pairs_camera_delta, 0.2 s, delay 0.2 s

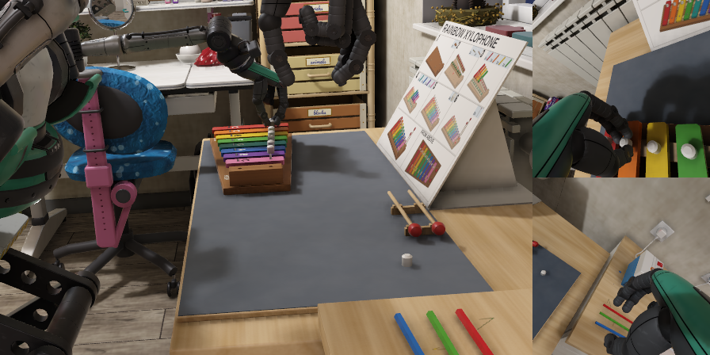R 46 -103 680, 5 95 29, 100 -6 3, 36, tips 15 21 124, 24 73 125, 6 72 125, -10 40 66, -21 39 60. L 11 -126 1523, 5 95 30, -84 20 -50, 6, tips 15 -36 123, 23 -56 124, 6 -58 124, -10 -43 56, -22 -42 51. Camera 403, -5 -95 -29

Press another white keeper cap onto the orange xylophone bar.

R: position x=+0 y=+0 z=+0 thumb thumb_x=+0 thumb_y=+1 thumb_z=+0 index index_x=+0 index_y=-1 index_z=+0 middle middle_x=+0 middle_y=+0 middle_z=+0 ring ring_x=+0 ring_y=+0 ring_z=+0 little little_x=+0 little_y=+0 little_z=+0 | L: position x=+0 y=+3 z=+1 grip=-6 thumb thumb_x=+2 thumb_y=-17 thumb_z=-6 index index_x=-1 index_y=+7 index_z=-3 middle middle_x=-1 middle_y=+7 middle_z=-3 ring ring_x=+0 ring_y=+1 ring_z=+0 little little_x=+1 little_y=+0 little_z=+0
